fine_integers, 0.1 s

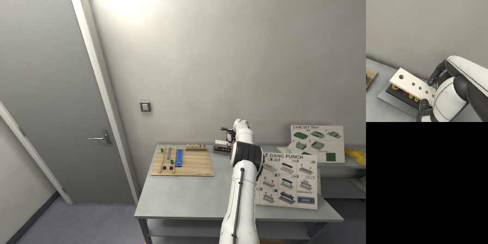R 750 -477 95, 3 6 -100, 87 -50 -1, 24, tips 23 35 155, 24 97 156, 9 64 89, -15 61 80, -31 59 72. Base. Camera 30 129 756, 85 -24 -46, -27 -96 0
74956,-47693,9475,-26850,-15570,-795,2425,2336,3464,15532,2374,9682,15643,890,6357,8911,-1468,6079,7958,-3106,5914,7244,0,0,0

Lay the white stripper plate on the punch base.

75085,-47694,9331,-26852,-15568,-801,942,2517,5471,14775,2683,7740,14833,890,6359,8901,-1419,6056,7949,-3038,5907,7260,14,-7,0
